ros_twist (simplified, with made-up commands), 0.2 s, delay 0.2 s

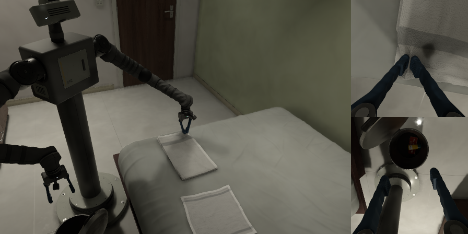R 283 -372 701, 0 0 -100, -42 -91 0, 90. L 539 487 614, 10 -7 -99, -56 -83 1, 3. Camera 1096 -800 1717, -37 73 -57, 88 47 4

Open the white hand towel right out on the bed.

right_twist: {linear: {x: 0.000, y: 0.000, z: 0.000}, angular: {x: 0.00, y: 0.00, z: 0.00}}
right_gripper: {position: 0.090}
left_twist: {linear: {x: -0.004, y: -0.004, z: 0.021}, angular: {x: 0.00, y: 0.00, z: 0.00}}
left_gripper: {position: 0.000}
